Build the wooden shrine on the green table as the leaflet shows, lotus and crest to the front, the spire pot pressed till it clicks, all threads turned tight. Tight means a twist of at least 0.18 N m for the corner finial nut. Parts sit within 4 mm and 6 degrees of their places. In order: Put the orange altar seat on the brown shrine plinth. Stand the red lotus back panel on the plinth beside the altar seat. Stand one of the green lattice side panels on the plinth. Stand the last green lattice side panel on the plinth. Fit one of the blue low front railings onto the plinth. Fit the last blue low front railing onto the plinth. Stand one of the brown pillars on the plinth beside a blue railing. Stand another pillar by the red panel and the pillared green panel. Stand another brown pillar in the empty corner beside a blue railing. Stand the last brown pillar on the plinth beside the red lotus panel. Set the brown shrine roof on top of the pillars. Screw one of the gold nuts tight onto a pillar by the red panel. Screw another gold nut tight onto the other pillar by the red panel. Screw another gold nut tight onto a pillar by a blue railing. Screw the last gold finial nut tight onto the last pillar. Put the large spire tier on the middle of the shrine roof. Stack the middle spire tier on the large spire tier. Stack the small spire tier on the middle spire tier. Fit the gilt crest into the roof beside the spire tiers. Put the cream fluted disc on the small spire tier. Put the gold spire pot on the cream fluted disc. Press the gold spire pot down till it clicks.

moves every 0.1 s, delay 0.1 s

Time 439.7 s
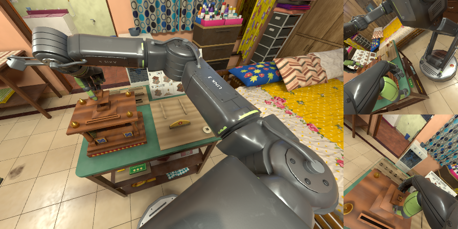C548 R424576343501600500471500596039t515518624i524572626m506572626r490543556l478541551e507537332 L393578260502600500407502463034t515477624i524429625m506429626r490460566l479461560e378538182 E466548

R501522499
R501518499
R501510499
Rt502517497
R501501499
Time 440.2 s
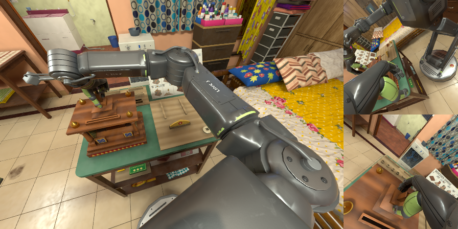C548 R424585343501600500471500596039t515518624i524571626m506572625r490543556l478541551e508542333 L392578260502600500407502463034t515477624i524429625m506429626r490460566l479461560e378538182 E466548

hold
Rt502514498i500494499m500494499
Rt501505500i500498500m500498500
R501500500t500499500i500501500m500501500
R501499499t500497500i500503500m500503500
R501497499t500495500i500505500m500505500
R502489500t500487499i500516499m500516499r500499502l501499503
R504480501t500491500i500513500m500513500r500498506l500499503
R512476502t500495500i500508500m500508500r500499505l501498506
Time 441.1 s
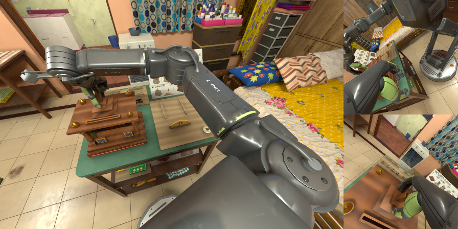C548 R424582343501600500471500596060t514508624i524583626m506583625r490542557l478541552e508542333 L393578260503600500407502463034t515477624i524429625m506429626r490460566l479461560e379538182 E466548

R523480503l500499503
R535493505r500500502
R545506507r500500502l500500502
R549515508t501501500
R550516508500500500500r500500502
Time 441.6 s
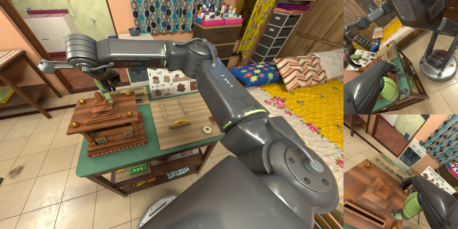C548 R440579346501600500471500596066t514506625i524587626m506587626r490541563l478539557e521539338 L393578260503600500407502463034t515477624i524429625m506429626r490460566l479461560e378538182 E466548

R550516508r500500502l501500502
R550516507
R551516507r500499501
R551516508r500499501
R550517508
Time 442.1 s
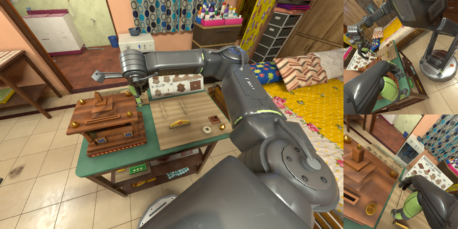C548 R466588351500600500471500596066t515507625i524587626m506587626r490541565l479539559e547545343 L392578260503600500407502463034t515477624i524429625m506429626r490460566l479461560e378538182 E466548

R550516508
R550516508
R550516508
R551517508
R550516508
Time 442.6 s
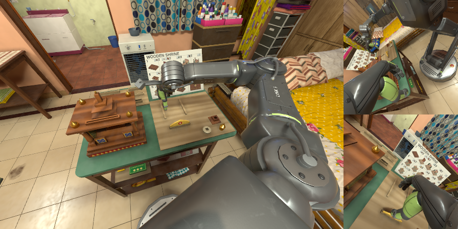C548 R493597355501600500471500596066t515507625i524587626m506587626r490540566l479539559e575551337 L392578260502600500407502463034t515477624i524429625m506429626r490460566l479461560e378538182 E466548

R550516507
R550516507
R550516507
R550516508
R550515508
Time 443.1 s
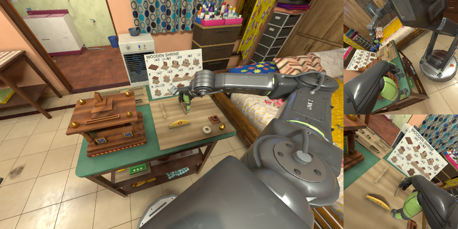C548 R519607360501600500471500596066t515507625i524587626m506587626r490540566l479539559e599554320 L392578260502600500407502463034t515477624i524429625m506429626r490460566l479461560e378538182 E466548

R549515507
R549516507
R550516508
R549516508e517497468
R548516507e514497470
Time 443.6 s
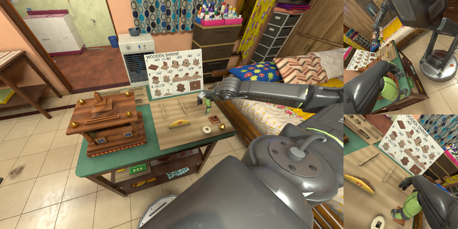C548 R543615364501600500471500596066t515507625i524587626m506587626r490540566l479539559e614552301 L392578260502600500407502463034t515477624i524429625m506429626r490460566l479461560e377538182 E466548

R545515507e510497476
R540516506e507496482
R529519505e503498492
R519522503
R510520501
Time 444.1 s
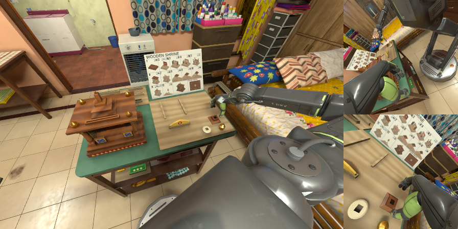C548 R566625368500600500471500596066t515507625i524587626m506587626r490540566l479539559e618550290 L392578260502600500407502463034t515477624i524429625m506429626r490460566l479461560e377538182 E466548

R503516500
R500510500
R500504500
hold
hold
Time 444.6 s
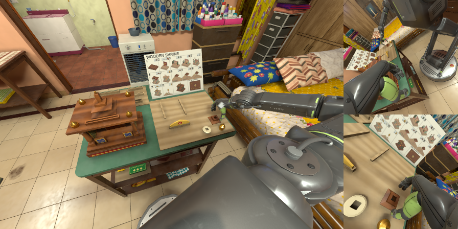C548 R567632369501600500471500596066t515507625i524587626m506587626r490540566l479539559e618550292 L392578260502600500407502463034t515477624i524429625m506429626r490460566l479461560e377538182 E466548

R498508498500500501500t500505500i500495500m500494500
R497516497t500512500i500489500m500488500
R498519498i500489500m500488500
R499516499t500511500i500488500m500488500
R500509499t500510500i500494500m500494500
